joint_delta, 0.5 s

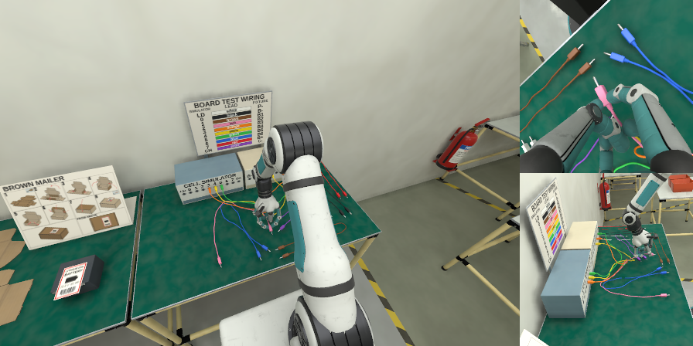R joints 5 44 102 -2 59 -2, 489 -46 936, -42 0 -91, 91 -2 -42, 39, tips 0 28 100, 11 -1 144, 16 22 109, -16 22 108, -12 -2 144. Torso joints 780. Base. Camera 22 160 1731, 69 -24 -68, -32 -95 0

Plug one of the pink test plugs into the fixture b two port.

R558500429625446825501t500501500i488502493m500500500r500500500l512501493 B500500500
